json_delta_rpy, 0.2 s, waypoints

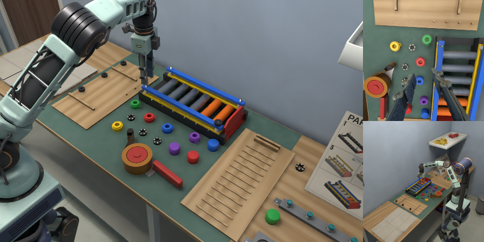R 588 6 215, 0 -1 -100, 95 31 0, 40. Base. Camera -102 -668 924, 57 42 -70, 61 -79 2

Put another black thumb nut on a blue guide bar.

{"arm": {"position": {"x": -20.6, "y": 98.3, "z": -1.1}, "rotation": {"roll": 0.6, "pitch": 0.3, "yaw": 22.2}}, "base": {"forward": -0.1, "left": 0.4, "turn_left": 0.0}}
